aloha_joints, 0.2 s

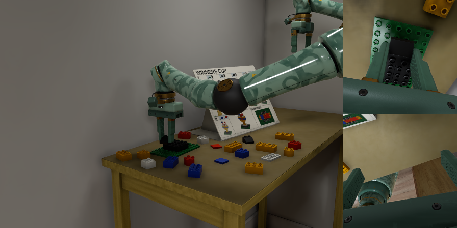R joints 123 49 -91 75 -134 141 153, 543 -361 1134, 0 0 -100, 0 -100 0, 110. L joints 66 33 -34 60 94 -129 -25, 605 381 858, -1 0 -100, 98 19 -1, 30. Torso joints 276. Base. Camera -168 1009 1134, 75 -63 -19, -65 -76 -2
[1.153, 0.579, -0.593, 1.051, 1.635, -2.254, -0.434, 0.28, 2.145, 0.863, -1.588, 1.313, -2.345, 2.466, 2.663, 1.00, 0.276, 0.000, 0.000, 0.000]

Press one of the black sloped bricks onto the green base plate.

[1.141, 0.580, -0.588, 1.047, 1.614, -2.224, -0.460, 0.19, 2.145, 0.863, -1.588, 1.312, -2.344, 2.466, 2.662, 1.00, 0.276, 0.000, 0.000, 0.000]
